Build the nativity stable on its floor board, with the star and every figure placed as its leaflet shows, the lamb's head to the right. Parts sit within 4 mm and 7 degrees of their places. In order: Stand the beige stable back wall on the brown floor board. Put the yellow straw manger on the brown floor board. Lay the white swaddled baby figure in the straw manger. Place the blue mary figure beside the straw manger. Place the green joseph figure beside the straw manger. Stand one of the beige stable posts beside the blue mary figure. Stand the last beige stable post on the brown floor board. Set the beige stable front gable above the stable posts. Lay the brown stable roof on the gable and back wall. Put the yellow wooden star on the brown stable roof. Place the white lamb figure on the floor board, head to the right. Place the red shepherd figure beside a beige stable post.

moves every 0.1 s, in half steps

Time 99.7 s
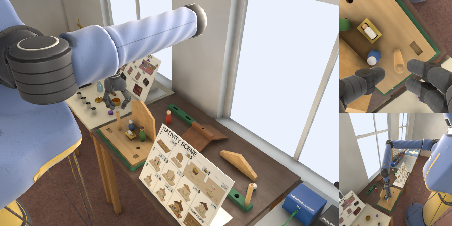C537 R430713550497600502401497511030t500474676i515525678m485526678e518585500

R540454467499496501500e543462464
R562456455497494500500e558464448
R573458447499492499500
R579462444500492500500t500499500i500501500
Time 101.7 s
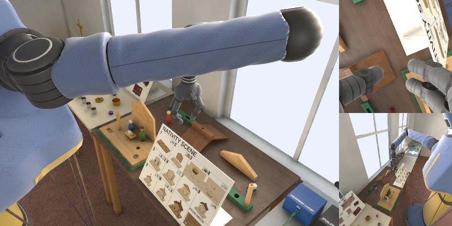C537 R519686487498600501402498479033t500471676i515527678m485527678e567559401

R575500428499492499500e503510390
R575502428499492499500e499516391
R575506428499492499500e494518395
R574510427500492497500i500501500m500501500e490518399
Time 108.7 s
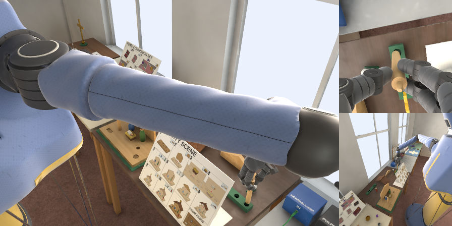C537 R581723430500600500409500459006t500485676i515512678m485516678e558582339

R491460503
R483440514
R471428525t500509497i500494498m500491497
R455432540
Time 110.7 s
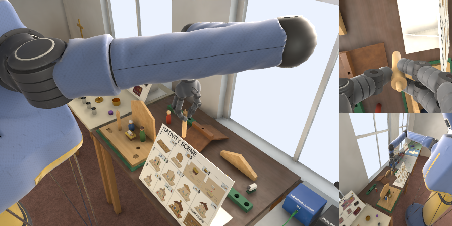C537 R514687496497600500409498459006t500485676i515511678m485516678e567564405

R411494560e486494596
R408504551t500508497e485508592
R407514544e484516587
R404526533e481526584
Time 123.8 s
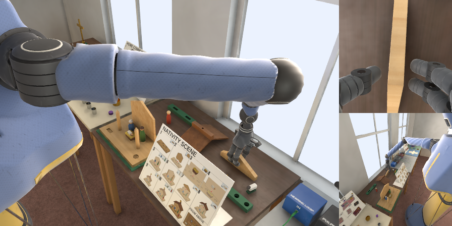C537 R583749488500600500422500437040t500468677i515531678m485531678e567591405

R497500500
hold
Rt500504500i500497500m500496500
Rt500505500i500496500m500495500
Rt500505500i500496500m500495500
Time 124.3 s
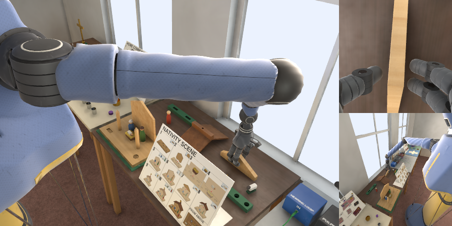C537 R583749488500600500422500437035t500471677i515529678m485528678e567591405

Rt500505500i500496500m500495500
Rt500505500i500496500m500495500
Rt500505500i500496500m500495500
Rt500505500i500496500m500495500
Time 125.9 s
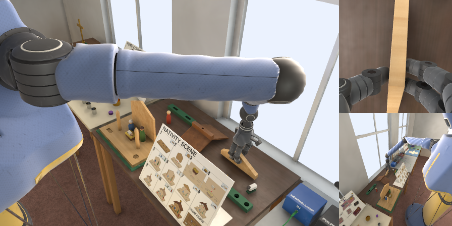C537 R583746488500600500422500437014t500482676i515519678m485519678e567589403

R497482500
hold
hold
hold
R497496500
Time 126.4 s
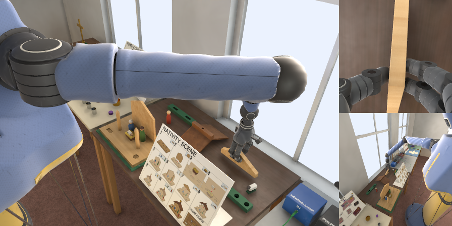C537 R583744488500600500422500437014t500482676i515519678m485519678e568588403

R497492500
R494478500
R493458501
R482432504e503466492
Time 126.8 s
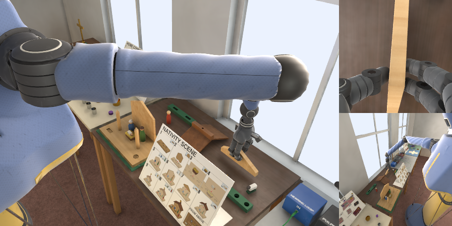C537 R582740488500600500422500437014t500482676i515519678m485519678e568586401

R466414508
R444412514499500501500
R427420519
R414430526
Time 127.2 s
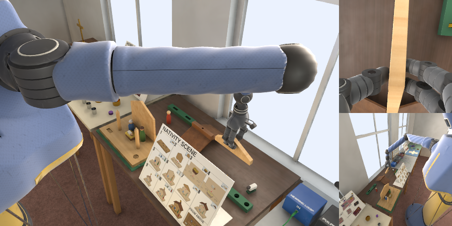C537 R572722491500600500422501437014t500482676i515519678m485519678e568577398

R410440530e499476520
R406446532e498478530
R406448534e498480532
R403450534e496482542
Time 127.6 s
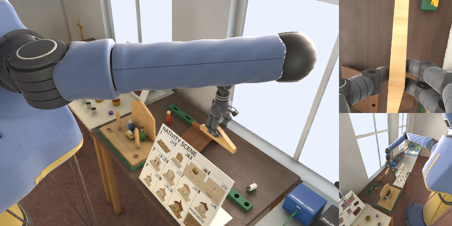C537 R552711497501600500422501437014t500482676i515519678m485519678e568572402

R404448536e495484547
R401452536e495484547
R403454534e492484552
R403452537e492480555
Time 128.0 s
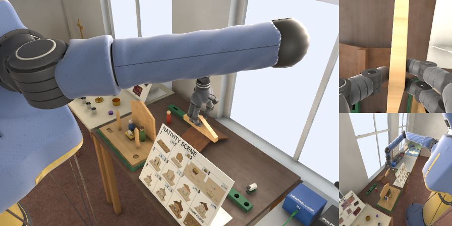C537 R534702504501600500422501437014t500482676i515519678m485519678e566567413

R401454536t500519492i500484494e489484561
R401456536497498503500e487484562
R401460536e484484565
R401462536e481486567
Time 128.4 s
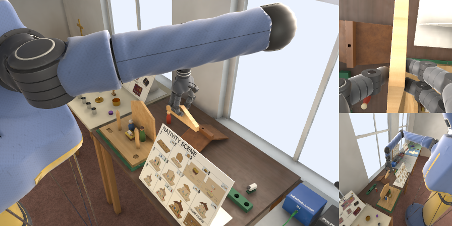C537 R511692512500600500423500436014t500482676i515519678m485519678e563563428

R400464537e477486574
R397470537e474490577
R397474537e471490577
R394484534e465498583
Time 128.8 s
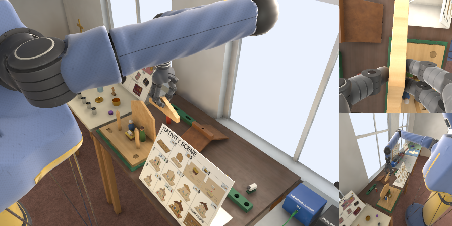C537 R489685520500600500423499436014t500482676i515519678m485519678e556560446

R394492534e463502583
R396504533e457510585
R396514533
R397520531
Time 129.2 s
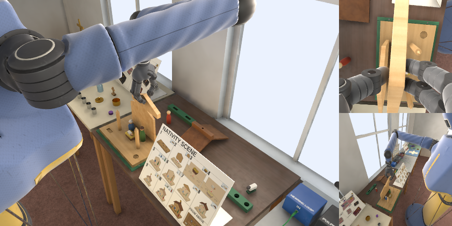C537 R469686527500600499423499436014t500482676i515519678m485519678e546561466

R400530529
R407540525
R417548518e452544565
R442550511e463540546
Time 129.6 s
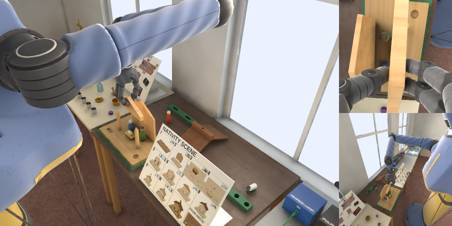C537 R447695533499600499423499436014t500482676i515519678m485519678e534569484

R464548506
R482538501
R492526500
R494512500
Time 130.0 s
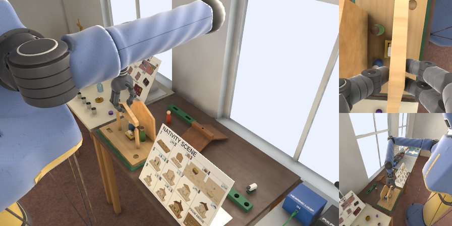C537 R442704534499600499423499436014t500482676i515519678m485519678e531576488

hold
hold
R497498500
hold
hold
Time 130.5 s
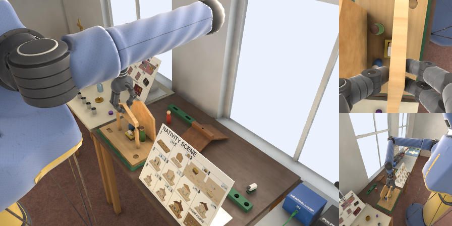C537 R442705534499600500423499436014t500482676i515519678m485519678e531577488

R499498499
R497498497
R497498497
hold
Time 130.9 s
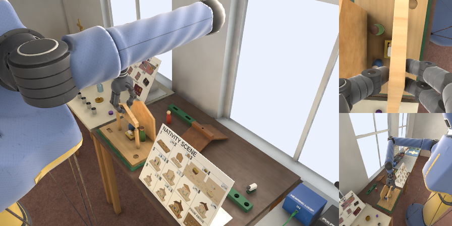C537 R442705534499600500423499436014t500482676i515519678m485519678e531577488

hold
R499504501
R500508500500498503500
R499506499
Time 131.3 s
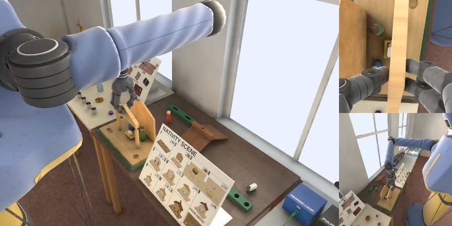C537 R442707534498600499424498436014t500482676i515519678m485519678e531578487

Ri500483493m500483494
hold
hold
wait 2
R497496500
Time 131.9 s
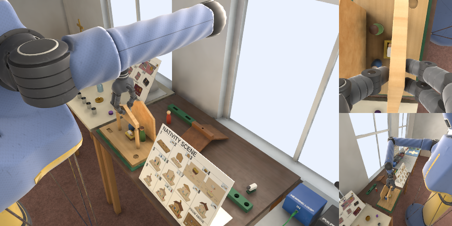C537 R442707534498600499424498436014t500482676i515519677m485519678e532578487

hold
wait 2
R496502501
R497508500501502499500
R497510500
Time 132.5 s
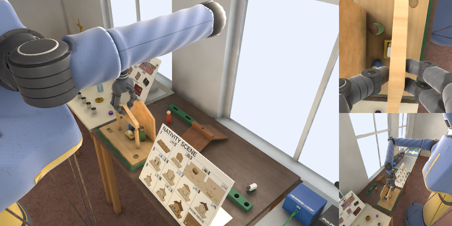C537 R442708534498600500423498436014t500482676i515519677m485519678e531579487

R496508498
R497504500
R497500500
hold
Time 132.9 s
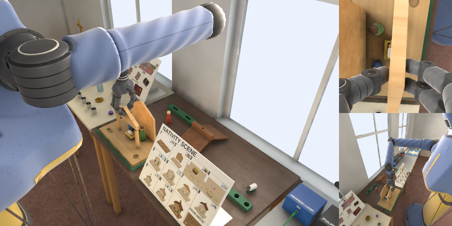C537 R442709534498600500423498436014t500482676i515519677m485519678e531580487

hold
R497502500
R497508500
R497510500
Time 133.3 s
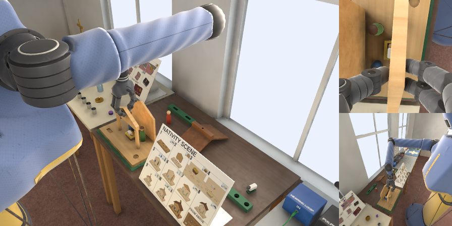C537 R442711534498600500423499436014t500482676i515519677m485519678e531581487

R497506500
R497502500
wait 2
R496498498t500516494i500485494m500485495
Rt500511496i500490496m500489496
R497498500t500504499i500496499m500496499
Rt500499500i500501500m500501500
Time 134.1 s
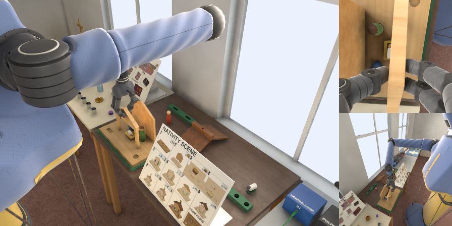C537 R442711534498600500423499436016t500481677i515520678m485519678e531582487

Rt500498500i500502500m500502500
Rt500497500i500503500m500503500
Rt500496500i500504500m500504500
Rt500493500i500506500m500506500
Ri500504500
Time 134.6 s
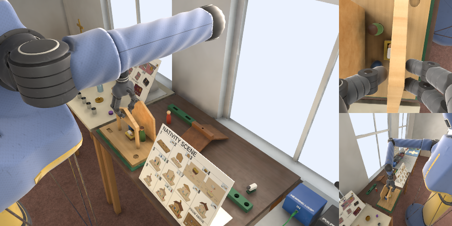C537 R442711534498600500423499436025t500476677i515524678m485524678e531582487

hold
hold
hold
hold
R499480499
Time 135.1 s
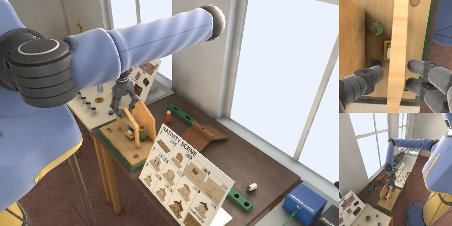C537 R442711534498600500423498436032t500472677i515526678m485527678e531582487

R497462497
R497444494e510458490
R502436490500500500500e513452485
R509442489e516462479
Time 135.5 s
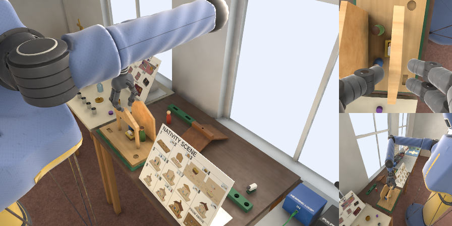C537 R443699532498600501423499436032t500472677i515526678m485527678e533574485

R517458489t500499500i500501500e522472474
R534478492e525484468
R552492494m500501500e532492458
R572508495t500499500e544500445
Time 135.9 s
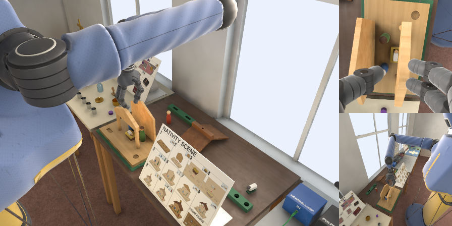C537 R451695531498600500423499436033t500472677i515527678m485527678e538569479

R589516498500502500500t500499500i500501500
R596524500
R595526498t500499500i500501500m500501500
R595526501500502497500i500501500
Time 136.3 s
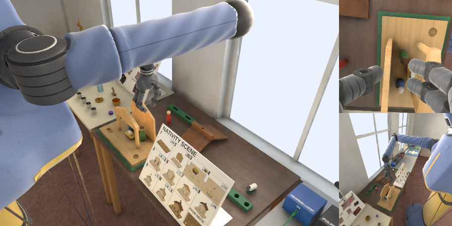C537 R474701531497600500422498437035t500470677i515528678m485528679e548571465

R595528501t500499500i500501500m500502500
R595530501t500499500i500501500e527508450
R596530502t500499500i500501500
R596528505t500499500
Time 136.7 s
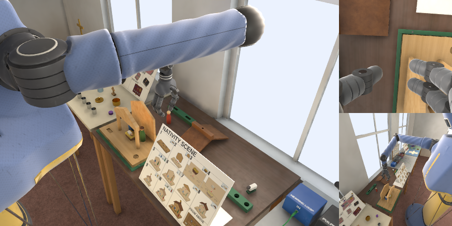C537 R496708532498600500422498437037t500469677i515529678m485529679e554573455

R595530504501502499500t500499500i500501500
R595532504
R593530505t500499500i500501500m500501500
R593530505i500501500e509510478
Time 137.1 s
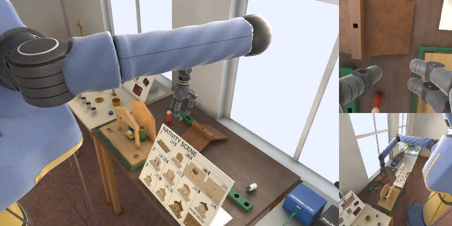C537 R517716533498600500422498438039t500468677i515530678m485530679e557577447

R592532504502502496500t500499500i500501500m500502500
R589532504t500499500i500501500
R581534501
R564534497
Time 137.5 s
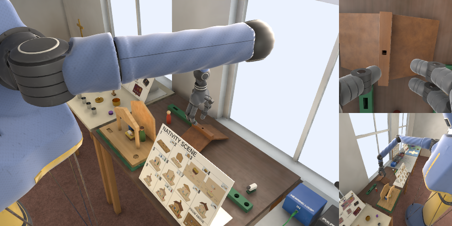C537 R536724534499600500421499439041t500468677i515531678m485531679e559580443

R545532495
R524528496
R507520499
R500510500
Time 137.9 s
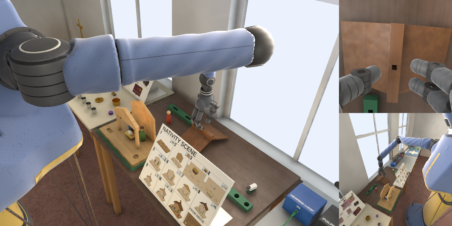C537 R542730533499600500421499439041t500467677i515531678m485531679e559584443

hold
hold
hold
R496512501
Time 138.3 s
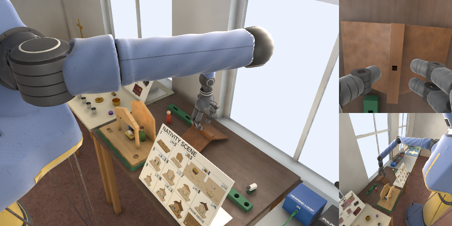C537 R542731533500600500421500439041t500467677i515531678m485532679e559584442

R494528503
R494536503499500499500
R497532503e491522520
R499526501e493514515
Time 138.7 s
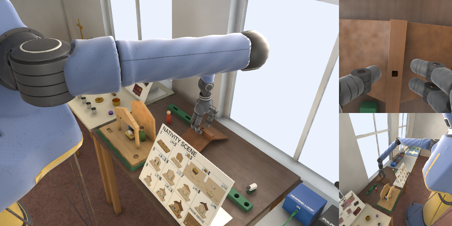C537 R541739534500600499421500439041t500467677i515531678m485532679e557589446

R497518500e496516507
R496508498
hold
hold
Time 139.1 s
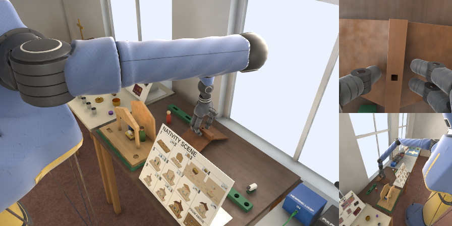C537 R541741534500600500421500439041t500467677i515531678m485532679e557590446

Rt500505500i500496500m500494500
Rt500506500i500495500
Ri500495500m500494500
Rt500506500i500495500m500494500
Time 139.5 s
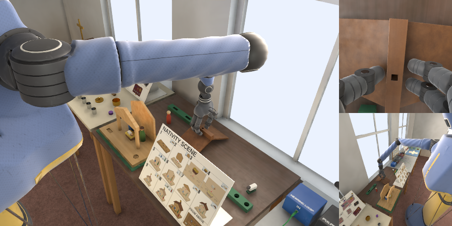C537 R541741534500600500421500439031t500473677i515526678m485526679e557590446

Rt500505500i500495500m500494500
Rt500506500i500495500m500494500
Rt500506500i500495500m500494499
Rt500501500i500495500m500494500
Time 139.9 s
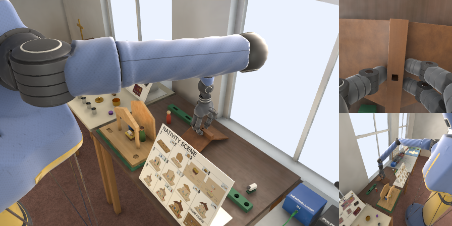C537 R541741534500600500421500439020t500478677i515521678m485520679e557590446

Ri500495500m500499499
Rt500503499i500499500m500498499
Rt500512496i500495498m500493497
Rt500520492i500489495m500487495
R497496500t500524489i500484493m500482493
R497484500t500522490
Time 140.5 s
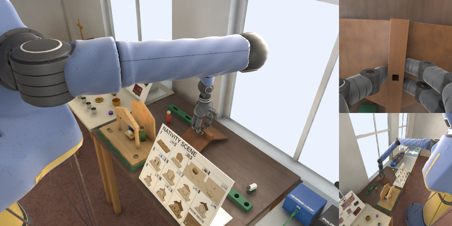C537 R541741534500600500421500439016t500480676i515519678m485519678e557590446

R497472500
R497468500t500521491
R497472497
R499482499
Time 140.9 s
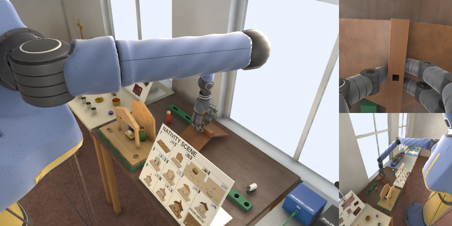C537 R541736534500600500421500439016t500481676i515519678m485519678e558587445

hold
R497496500
hold
R497492500
R497476500500502500500
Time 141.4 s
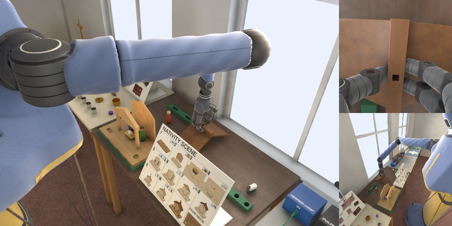C537 R541735534500600500421500439016t500481676i515519678m485519678e558587445

R494454500500506500500
R486426497500518500500
R478406494500530500500e509456480
R470394492500536500500
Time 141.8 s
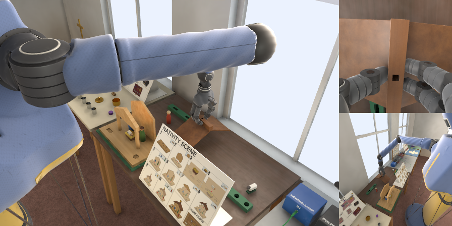C537 R539722533500600500414500450016t500481676i515519678m485519678e560580440

R458394490499538501500
R445396492499538501500
R435404493499538501500e500462494
R425412497497540503500e497464506
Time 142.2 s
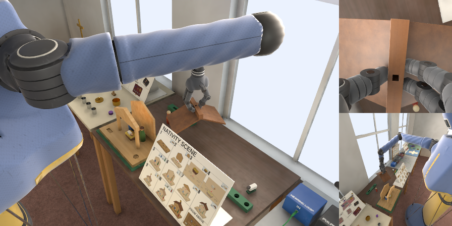C537 R529700531500600501403501476016t500481676i515519678m485519678e561570436

R418418504497538503500e491464520
R409426509499538501500e481442538
R405432510499538501500e478448543
R399436513499538501500e475446546
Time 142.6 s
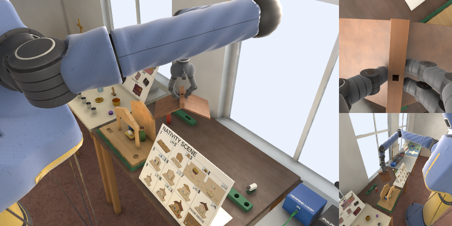C537 R511684532500600501400500505016t500481676i515519678m485519678e558559442

R398446514499540501500e467446556
R394456516499540501500e467462559
R389468514499538501500e470488559
R388484513500538503500e462480564
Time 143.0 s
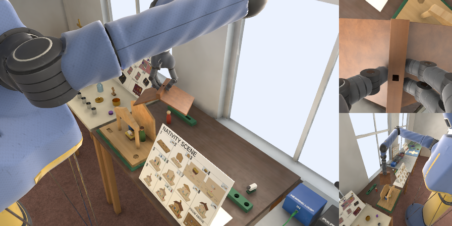C537 R488675535500600501406500534016t500481676i515519678m485519678e551551455

R388500513500538503500e454476571
R389514514499538501500e454500577
R394528516499538501500e458530575
R406544520501536501500e461546570
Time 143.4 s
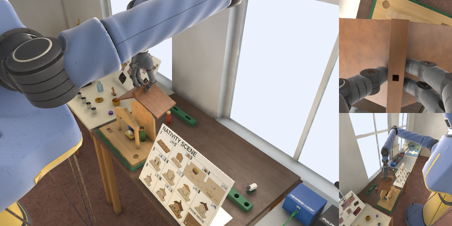C537 R468677538500600500418500557016t500481676i515519678m485519678e540550472

R422556522501534501500
R444560517501530501500
R466556510501524501500
R483542505500514500500
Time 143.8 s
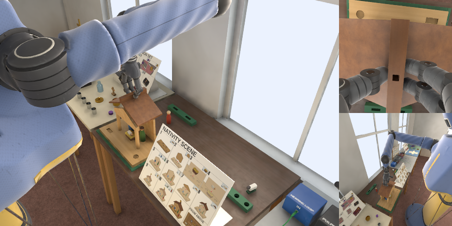C537 R453691542499600501436499577016t500481676i515519678m485519678e533562483

R492526500
R494510500
R496502498503500500500
hold
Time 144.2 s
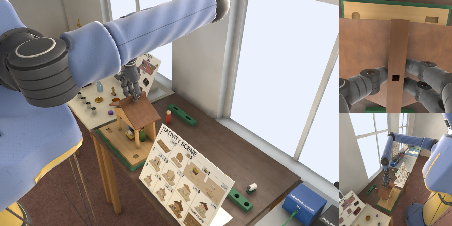C537 R452696542500600501437499578016t500481676i515519678m485519678e533565485

hold
R499502501
R500510500
R499512499e501508499
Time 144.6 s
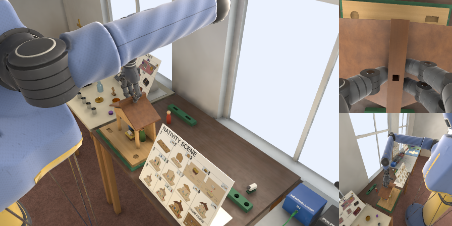C537 R452697542499600501437499578016t500481676i515519678m485519678e533566485

R499510499e501506499
R499508499e501510499
R497508500e507510496
R497506500e506508497
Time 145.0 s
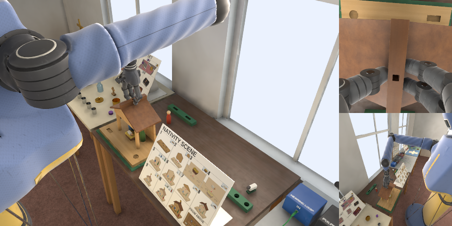C537 R452700542499600501437499578016t500481676i515519678m485519678e533568485

Re501504499
R496500498500498500500
hold
hold
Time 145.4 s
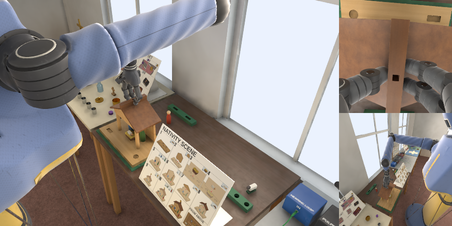C537 R452700542499600502437498577016t500480676i515519678m485519678e533568485

R497498500t500518493m500484494
Rt500513495i500489496m500489496
Rt500504499i500496499m500496499
Rt500499500i500501500m500501500
Rt500498500i500502500m500502500
Rt500497500i500503500m500503500
Rt500496500i500504500m500504500
Rt500493500i500507500m500507500
